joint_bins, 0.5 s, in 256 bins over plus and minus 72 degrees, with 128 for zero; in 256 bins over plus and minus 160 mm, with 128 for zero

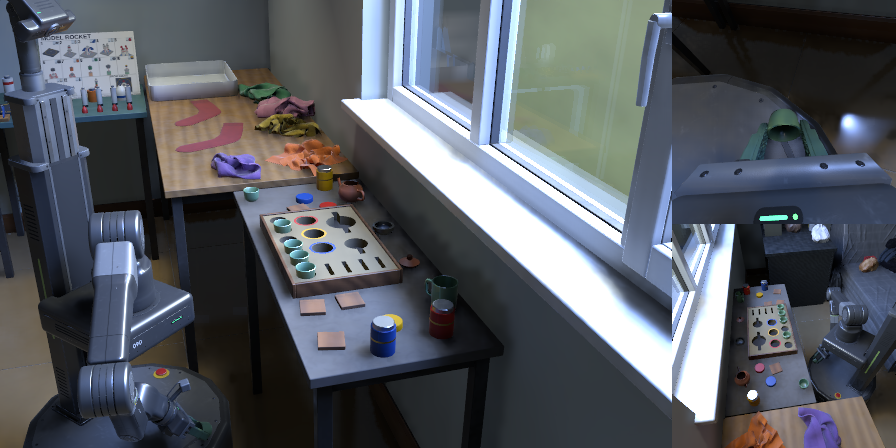R joints 46 116 96 105 38 130, 212 59 277, 24 62 -75, 93 -36 0, 44. Torso joints 253. Base. Camera 1366 -1001 1584, -51 75 -42, 83 56 0

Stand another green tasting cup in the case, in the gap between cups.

132 110 133 118 127 120 82 128 128 128 128
